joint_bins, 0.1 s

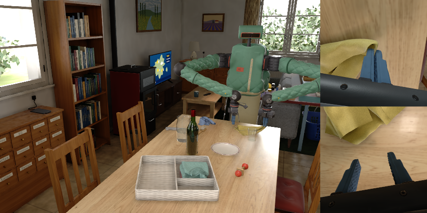R joints 89 28 -109 113 80 -72 -18, 641 10 78, 0 0 -100, 97 26 0, 50. L joints 88 57 -115 128 72 -70 -126, 560 240 57, 0 0 -100, 35 94 0, 2. Torso joints 695. Base. Camera 2655 321 811, -87 -40 -30, -42 91 0

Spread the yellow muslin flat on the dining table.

127 126 128 130 127 127 139 108 128 128 128 128 128 128 128 0 128 128 128 128
